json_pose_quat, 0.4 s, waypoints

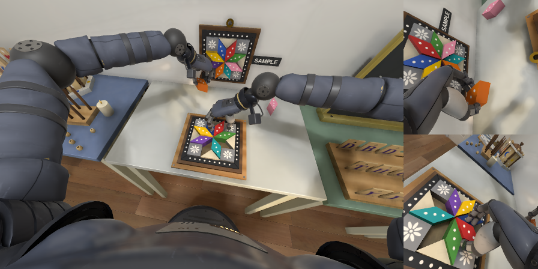R 460 -8 53, 0 1 -100, 8 100 1, 39, tips 14 18 125, 24 72 126, 6 73 125, -10 43 56, -22 42 51. L 668 90 102, 26 15 -95, -50 87 0, 30, tips 15 -23 124, 24 -67 126, 7 -68 125, -10 -41 57, -22 -41 51. Base. Camera 121 10 491, 56 8 -83, 14 -99 0
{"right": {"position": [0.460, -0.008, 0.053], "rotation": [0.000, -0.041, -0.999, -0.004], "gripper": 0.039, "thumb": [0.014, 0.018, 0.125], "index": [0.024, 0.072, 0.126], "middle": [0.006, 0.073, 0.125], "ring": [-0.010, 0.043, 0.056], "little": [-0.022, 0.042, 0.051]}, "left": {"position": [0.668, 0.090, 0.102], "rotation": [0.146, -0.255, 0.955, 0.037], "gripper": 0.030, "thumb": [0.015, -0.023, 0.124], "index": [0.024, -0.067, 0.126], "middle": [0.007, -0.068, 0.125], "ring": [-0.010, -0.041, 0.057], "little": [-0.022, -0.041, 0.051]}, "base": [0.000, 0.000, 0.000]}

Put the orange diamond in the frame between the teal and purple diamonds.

{"right": {"position": [0.465, -0.014, 0.093], "rotation": [-0.007, -0.034, -0.999, -0.001], "gripper": 0.052, "thumb": [0.015, 0.013, 0.125], "index": [0.024, 0.080, 0.126], "middle": [0.006, 0.080, 0.125], "ring": [-0.010, 0.041, 0.063], "little": [-0.021, 0.040, 0.057]}, "left": {"position": [0.601, 0.077, 0.117], "rotation": [0.148, -0.108, 0.983, 0.014], "gripper": 0.015, "thumb": [0.016, -0.036, 0.121], "index": [0.023, -0.059, 0.124], "middle": [0.006, -0.063, 0.123], "ring": [-0.010, -0.042, 0.056], "little": [-0.021, -0.041, 0.051]}}
